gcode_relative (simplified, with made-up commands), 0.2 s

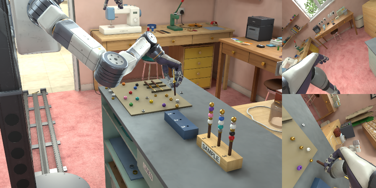R 571 -306 124, 0 -43 -90, 100 -1 1, 0, tips 16 39 124, 24 50 125, 7 55 125, -10 42 59, -22 40 55. L 500 375 385, 0 0 -100, -96 -29 0, 96, tips 15 12 123, 21 -106 124, 4 -106 125, -13 -107 122, -28 -104 102. Base. Camera -22 -1452 591, 33 87 -37, 93 -36 0

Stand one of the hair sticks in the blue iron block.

T1 G91 G1 X-11.6 Y-46.2 Z2.7 A-7.9 B0.1 C0.1 S0.0
